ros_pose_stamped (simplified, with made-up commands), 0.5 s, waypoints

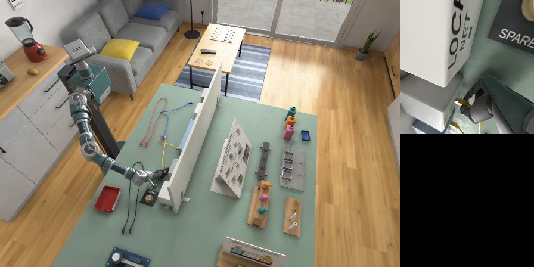R 671 -289 888, 42 90 -10, 3 -12 -99, 2, tips 15 34 124, 16 57 125, 7 45 62, -10 43 56, -22 42 51. Base. Camera 1115 -940 2289, -19 57 -80, 95 30 -1
pose: {position: {x: 0.6707, y: -0.2889, z: 0.8883}, orientation: {x: -0.729, y: 0.132, z: -0.169, w: 0.650}}
gripper: {position: 0.0017}
thumb: {thumb_x: 0.0154, thumb_y: 0.0343, thumb_z: 0.1236}
index: {index_x: 0.0163, index_y: 0.0573, index_z: 0.1253}
middle: {middle_x: 0.0066, middle_y: 0.0447, middle_z: 0.0624}
ring: {ring_x: -0.0104, ring_y: 0.0428, ring_z: 0.0558}
little: {little_x: -0.0218, little_y: 0.0417, little_z: 0.0506}
base: {forward: 0.0000, left: 0.0000, turn_left: 0.000}

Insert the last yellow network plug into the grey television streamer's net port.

pose: {position: {x: 0.6756, y: -0.2887, z: 0.8895}, orientation: {x: -0.728, y: 0.132, z: -0.170, w: 0.651}}
gripper: {position: 0.0003}
thumb: {thumb_x: 0.0195, thumb_y: 0.0536, thumb_z: 0.1170}
index: {index_x: 0.0194, index_y: 0.0378, index_z: 0.1178}
ring: {ring_x: -0.0106, ring_y: 0.0431, ring_z: 0.0557}
little: {little_x: -0.0212, little_y: 0.0413, little_z: 0.0511}
base: {forward: 0.0000, left: -0.0001, turn_left: 0.000}
